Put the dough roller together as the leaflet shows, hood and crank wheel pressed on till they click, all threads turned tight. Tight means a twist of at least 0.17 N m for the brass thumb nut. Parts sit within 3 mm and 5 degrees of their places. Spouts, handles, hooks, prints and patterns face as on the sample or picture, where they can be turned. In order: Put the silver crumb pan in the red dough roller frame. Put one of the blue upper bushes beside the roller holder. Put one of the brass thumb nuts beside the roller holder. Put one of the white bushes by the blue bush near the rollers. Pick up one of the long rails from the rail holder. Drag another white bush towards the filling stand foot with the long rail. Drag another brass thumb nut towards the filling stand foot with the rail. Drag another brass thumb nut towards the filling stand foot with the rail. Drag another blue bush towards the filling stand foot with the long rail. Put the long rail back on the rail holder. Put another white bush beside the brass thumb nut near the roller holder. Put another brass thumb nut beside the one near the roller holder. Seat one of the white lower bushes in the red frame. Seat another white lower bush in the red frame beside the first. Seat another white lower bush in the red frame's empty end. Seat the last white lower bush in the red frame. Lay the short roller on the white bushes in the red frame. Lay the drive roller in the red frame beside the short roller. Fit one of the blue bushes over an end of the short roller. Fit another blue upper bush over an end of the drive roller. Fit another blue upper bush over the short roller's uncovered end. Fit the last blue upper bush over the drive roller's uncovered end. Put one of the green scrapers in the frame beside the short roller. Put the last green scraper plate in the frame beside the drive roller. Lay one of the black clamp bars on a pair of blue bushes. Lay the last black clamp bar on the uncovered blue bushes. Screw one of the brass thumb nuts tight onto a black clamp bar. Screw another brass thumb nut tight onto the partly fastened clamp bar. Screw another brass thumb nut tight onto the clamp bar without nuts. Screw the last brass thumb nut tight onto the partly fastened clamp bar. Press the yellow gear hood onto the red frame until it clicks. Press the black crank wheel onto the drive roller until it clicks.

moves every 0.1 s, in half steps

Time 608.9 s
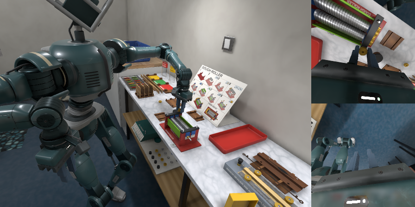C528 R439609332500600500484500401025e366555313 L539623457500600500448500585023e515553526

L499504502500612500500
L500504500500614500500
Re500502500 L500504500500614500500e500498500
L500504500500612500500
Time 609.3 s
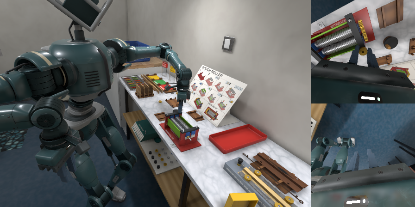C528 R439609333500600500484500401025e366554313 L538623457500600500526500596023e515553526

L500504500500612500500
L501504498500614500500
L501504498500614500500e501498498
L501504498500612500500
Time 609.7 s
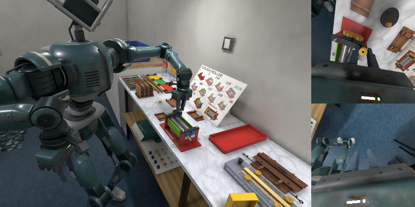C528 R439609333500600500484500401025e366555313 L539623457500600501588500547023e515553527

L501504498500612500500
L501504498500614500500e501498498
L499504496500614500500
L499504496500612500500
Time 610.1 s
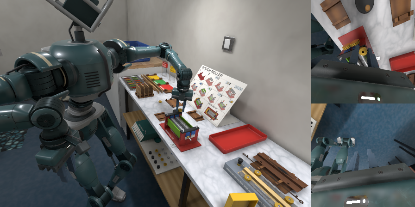C528 R439609333500600500484500401025e366555313 L539624458500600501595500468023e515552526

L499504496498612499500
L499504496498614499500e501498496
L497504495500614500500
L497504495500612500500
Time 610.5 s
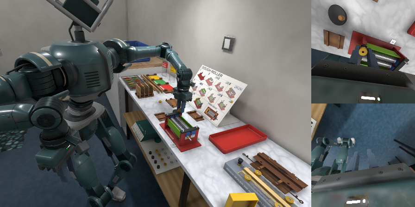C528 R439609333500600500484500401025e366555313 L539624457500600501541501409023e515552526

L497504497500612500500
L497504497500612500500e501496498
L497504497500614500500
L495504496500614500500
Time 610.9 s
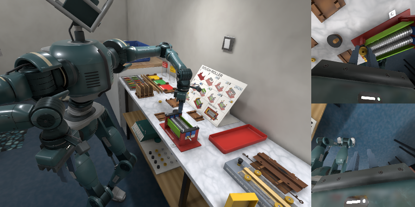C528 R439609332500600500484500401025e366555313 L539624457501600500462500407023e515552526

L494504498500610500500
L496504499500596500500
L496504499502574501510e501494498
Re500500500 L496504499502542501500
